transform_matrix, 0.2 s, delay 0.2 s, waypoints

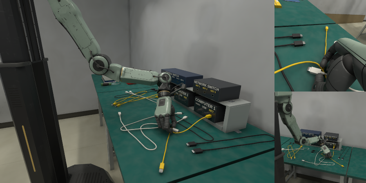R 604 -191 805, 29 -17 -94, -56 -83 -2, 9, tips 22 36 129, 23 77 131, 8 52 89, -13 48 79. Base. Camera 392 -838 1211, 6 95 -30, 100 -7 -2
matrix: 0.776 -0.557 0.294 0.604 -0.530 -0.830 -0.175 -0.191 0.342 -0.020 -0.940 0.805; gripper: 0.009; thumb: 0.022 0.036 0.129; index: 0.023 0.077 0.131; middle: 0.008 0.052 0.089; ring: -0.013 0.048 0.079
base: 0.000 0.000 0.000

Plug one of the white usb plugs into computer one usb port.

matrix: 0.794 -0.529 0.298 0.610 -0.501 -0.848 -0.170 -0.192 0.343 -0.014 -0.939 0.799; thumb: 0.022 0.036 0.128; middle: 0.008 0.052 0.090; ring: -0.013 0.048 0.080
base: 0.000 0.000 -0.001
